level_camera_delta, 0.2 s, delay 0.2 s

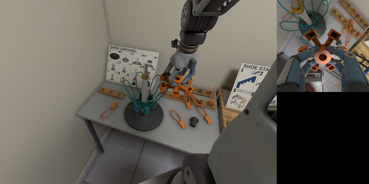R 163 346 433, 1 99 15, 94 -5 34, 19, tips 19 -17 145, 18 18 145, -18 19 145, -18 -19 145. Base. Head -19 44. Camera 698, 0 69 72, 100 0 0

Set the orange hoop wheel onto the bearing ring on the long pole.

R439442556497475499486t499519491i501472486m501471487r501530486 B500500500
